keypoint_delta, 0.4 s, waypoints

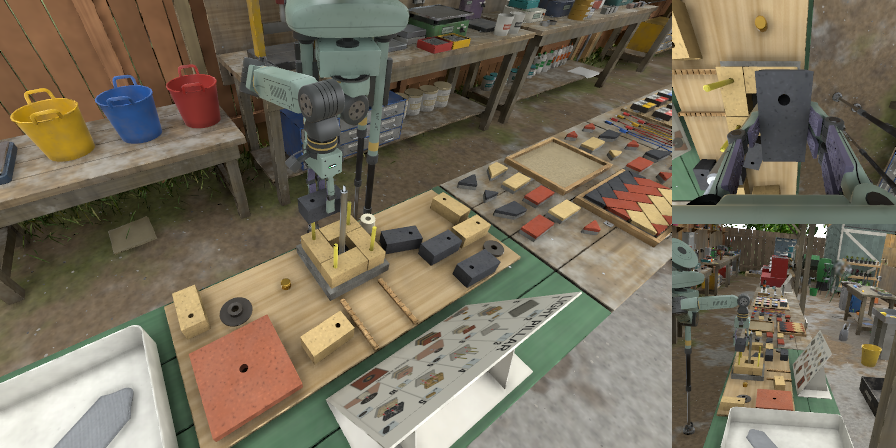R -25 499 593, 0 100 0, -52 0 85, 54. Base. Camera 715, 1 70 71, 100 -1 0

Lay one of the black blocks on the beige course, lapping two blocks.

R499527500496500508506501492 B500500500
